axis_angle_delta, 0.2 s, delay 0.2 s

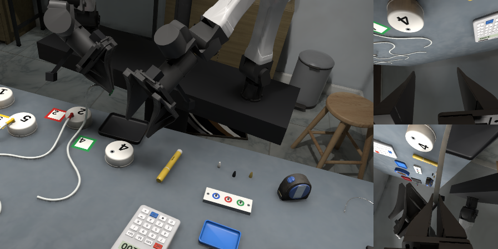R 360 -15 157, -5 83 -55, -96 -18 -19, 8. L 429 113 142, 76 -33 -57, 39 92 0, 75. Camera 986 409 669, -74 -24 -63, -40 91 12

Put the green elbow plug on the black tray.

right position: -1.9 -0.4 -7.0; rotation: -0.87 0.48 -0.07 10.1; gripper: 0.0
left position: -0.7 3.3 0.8; rotation: 0.13 -0.20 0.97 1.6
